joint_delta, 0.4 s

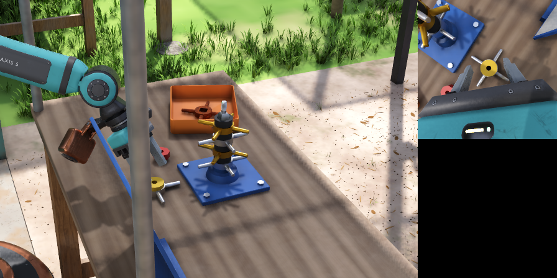R joints 26 -17 124 -17 42 -150, 515 -269 62, 38 -40 -83, -72 -69 0, 68. Camera 103 -1528 951, 34 78 -52, 92 -40 1

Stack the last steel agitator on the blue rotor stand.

R501504507497491504500
